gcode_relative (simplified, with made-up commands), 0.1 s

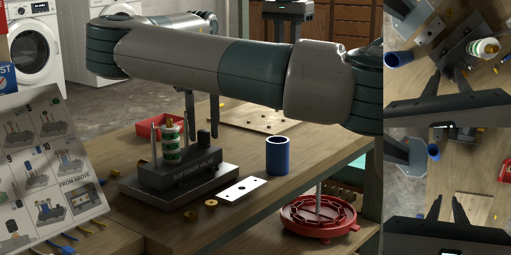R 526 -234 225, 0 0 -100, 100 -1 0, 32. L 581 43 100, 0 0 -100, 55 84 0, 44. Base. Camera -237 949 538, 65 -69 -32, -74 -68 -4

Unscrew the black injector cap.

T2 G91 G1 X0.5 Y0.1 Z-0.1 A0.0 B0.1 C-1.4 S43.8
